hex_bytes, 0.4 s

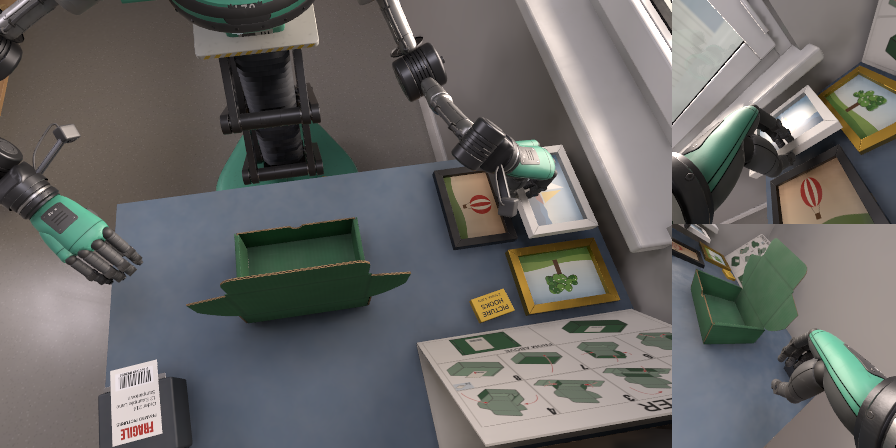R -348 654 227, 27 94 -20, 76 -34 -56, 29, tips 15 25 124, 21 69 125, 4 69 125, -12 70 121, -28 72 109. L 354 706 377, 19 98 5, -97 19 -16, 11, tips 15 -30 124, 24 -55 126, 5 -56 125, -10 -43 56, -22 -42 51. Base. Camera 1626, 0 92 40, 100 0 0

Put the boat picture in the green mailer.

800800800800800800B258008008008008008008008008008008008008008008007E78927B581F85594BFFF800800800800800800800800800800800800800800800800800800
